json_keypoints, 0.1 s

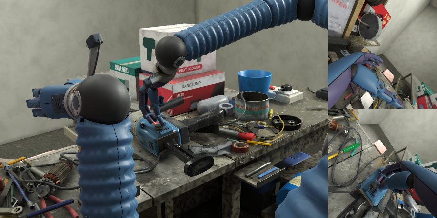R 717 104 130, -6 -14 -99, 99 9 -7, 32, tips 15 18 145, 23 65 142, 6 65 142, -9 32 70. L 597 398 313, 78 -61 -17, -59 -80 15, 116, tips 15 27 139, 23 -111 142, 6 -111 142, -11 -111 137. Camera -88 667 510, 76 -56 -33, -60 -80 -4
{"right": {"points": [723.7, 120.2, 248.8, 691.2, 101.5, 131.9, 742.8, 106.2, 128.3], "thumb": [14.8, 18.0, 144.6], "index": [23.4, 64.6, 142.4], "middle": [5.9, 65.2, 142.0], "ring": [-9.0, 31.5, 70.2]}, "left": {"points": [503.5, 471.0, 333.2, 556.6, 344.1, 322.7, 636.8, 452.4, 302.6], "thumb": [15.1, 26.8, 138.8], "index": [23.1, -110.9, 142.2], "middle": [6.0, -110.8, 142.1], "ring": [-10.5, -111.5, 137.5]}}

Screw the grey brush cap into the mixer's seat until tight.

{"right": {"points": [723.2, 120.1, 249.2, 694.8, 91.5, 133.2, 739.5, 117.3, 127.5], "thumb": [14.9, 17.9, 144.6], "index": [23.2, 64.5, 142.4], "ring": [-9.0, 31.9, 70.4]}, "left": {"points": [503.0, 471.2, 333.4, 556.2, 344.4, 323.0, 636.3, 452.7, 302.9]}}
